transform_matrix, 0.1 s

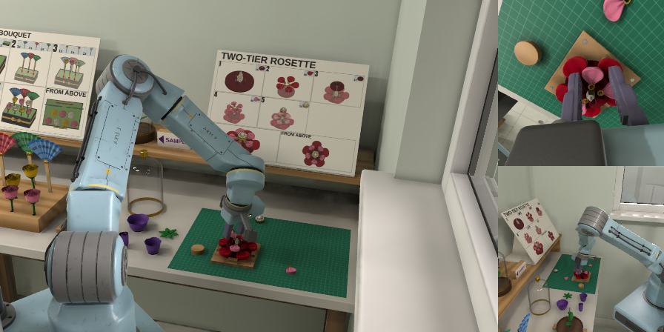R 494 146 51, 2 28 -96, 100 -7 0, 30. Camera -261 -729 775, 61 67 -42, 75 -66 5
matrix: 0.069 0.997 0.025 0.494 0.958 -0.073 0.278 0.146 0.279 0.004 -0.960 0.051; gripper: 0.030

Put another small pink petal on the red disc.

matrix: 0.077 0.997 0.027 0.495 0.957 -0.082 0.278 0.144 0.280 0.005 -0.960 0.066
